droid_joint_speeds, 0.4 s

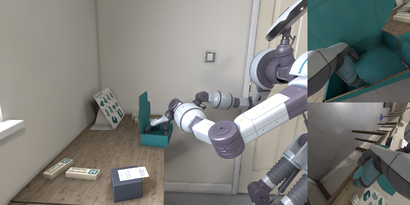R joints -2 44 25 123 68 -56 -108, 541 -486 817, 77 -28 -58, 8 93 -34, 61, tips 21 17 154, 30 99 154, 6 99 155. L joints 86 11 -79 92 26 -76 71, 726 -217 803, 1 -9 -100, -99 17 -2, 97, tips 22 0 154, 30 -117 155, 6 -118 154. Torso joints 441. Base. Camera 794 1027 1333, -3 -97 -24, -100 3 1

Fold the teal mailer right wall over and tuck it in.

[-0.19, 0.05, -0.13, -0.04, -0.32, 0.39, -0.79, 0.48, 0.000, 0.000, 0.000, 0.000, 0.000, 0.000, 0.000, 0.000, 0.000, 0.00, 0.00, 0.00, 0.00, 0.00, 0.00, 0.00, 0.17, 0.000, 0.000, 0.000, 0.000, 0.000, 0.000, 0.000, 0.000, 0.000, 0.000, 0.000, 0.000, 0.000]
